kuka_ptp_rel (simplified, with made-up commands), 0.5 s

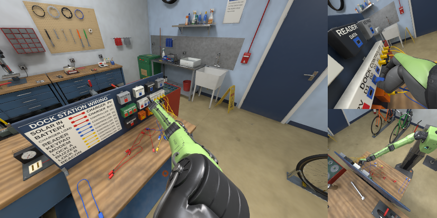R joints 35 47 46 -37 116, 603 -720 216, 83 -18 -53, -26 -96 -8, 2, tips 17 35 123, 16 59 124, 6 45 63, -10 43 56. Torso joints 850. Base. Head -60 36. Camera 95 -80 741, 41 -70 -58, -86 -50 0

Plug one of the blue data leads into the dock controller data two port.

PTP_REL {A1 1.99, A2 -1.26, A3 -0.81, A4 -1.52, A5 -0.67}
GRIP(0.0)
SET_base({forward 0.0, left 0.0, turn_left -0.11})
